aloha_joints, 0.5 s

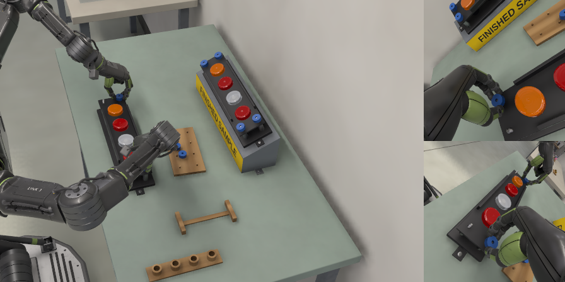R joints 116 45 -112 88 141 -72 -67, 465 -165 74, -1 -1 -100, -16 99 -1, 16, tips 14 30 124, 24 59 125, 6 62 125, -9 41 57, -21 41 52. L joints 134 44 -124 121 79 -63 78, 469 166 73, 0 0 -100, -100 -1 0, 16, tips 14 -31 124, 25 -62 126, 6 -61 125, -10 -41 57, -22 -41 52. Torso joints 301. Base. Camera 211 -1257 1261, 28 66 -70, 94 -35 5
[2.340, 0.763, -2.168, 2.105, 1.375, -1.095, 1.365, 0.16, 0.014, -0.031, 0.124, 0.025, -0.062, 0.126, 0.006, -0.061, 0.125, -0.010, -0.041, 0.057, -0.022, -0.041, 0.052, 2.025, 0.791, -1.956, 1.532, 2.465, -1.253, -1.163, 0.16, 0.014, 0.030, 0.124, 0.024, 0.059, 0.125, 0.006, 0.062, 0.125, -0.009, 0.041, 0.057, -0.021, 0.041, 0.052, 0.301, 0.000, 0.000, 0.000]

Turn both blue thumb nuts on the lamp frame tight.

[2.070, 0.977, -1.893, 1.934, 1.792, -0.927, 0.106, 0.01, 0.018, -0.058, 0.113, 0.021, -0.045, 0.120, 0.005, -0.049, 0.119, -0.010, -0.043, 0.056, -0.021, -0.042, 0.051, 2.371, 0.874, -2.297, 1.931, 2.027, -0.724, -0.038, 0.01, 0.018, 0.058, 0.113, 0.022, 0.045, 0.120, 0.006, 0.050, 0.119, -0.010, 0.043, 0.056, -0.021, 0.041, 0.052, 0.301, 0.000, 0.000, 0.000]
